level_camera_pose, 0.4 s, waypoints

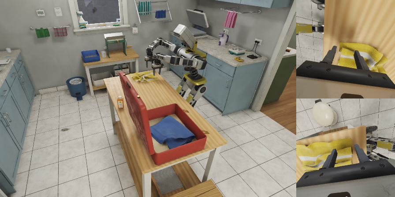R 13 887 2021, -2 100 -1, 92 2 38, 56. L 92 887 1810, -2 100 -1, -92 -2 -38, 56. Base. Camera 1818, 0 56 83, 100 1 0
R503722755498600499592502538056 L523722703498600499408498462056 B500500500

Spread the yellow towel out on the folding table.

R504738756495600498592505538056 L523738703496600498408495462056
